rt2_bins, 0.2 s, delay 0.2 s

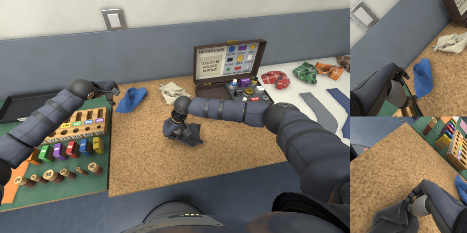R 463 -68 24, 2 -37 -93, -4 93 -37, 0, tips 14 40 123, 16 54 124, 7 45 63, -10 43 56, -22 41 51. L 653 202 143, 13 -3 -99, -97 22 -13, 32, tips 15 -14 124, 15 -79 125, 6 -44 74, -10 -40 66, -21 -39 60. Base. Head -8 55. Camera 122 -10 691, 57 -8 -82, -14 -99 0

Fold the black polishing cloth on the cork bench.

0 128 128 129 130 128 128 255 128 114 134 126 140 134 128 127 133 128 127 133 129 126 132 128 128 128 128 128 128 170 128 128 128 128 128 128 128 128 128 128 128 128 128 128 128 128 128 128 128 128
